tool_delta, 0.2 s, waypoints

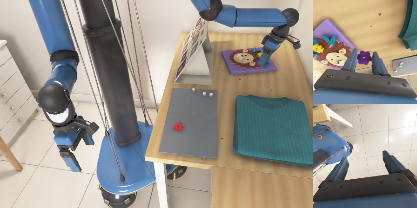R -277 617 471, 8 99 -6, -17 -5 -98, 94. L 453 678 1013, -22 97 11, -65 -6 -76, 41. Base. Camera 794, -5 67 74, 100 8 0

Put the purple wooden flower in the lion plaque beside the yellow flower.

R500500500 L486419519502533485491 B500500500
